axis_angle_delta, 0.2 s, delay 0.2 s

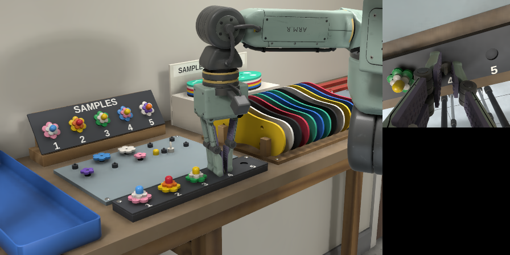R 552 17 26, 0 0 -100, -25 -97 0, 12. Base. Camera -98 581 357, 76 -58 -29, -61 -79 -3

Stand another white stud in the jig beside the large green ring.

rotation: 0.96 -0.25 0.09 0.1; gripper: 2.2
base: 0.0 0.0 0.0
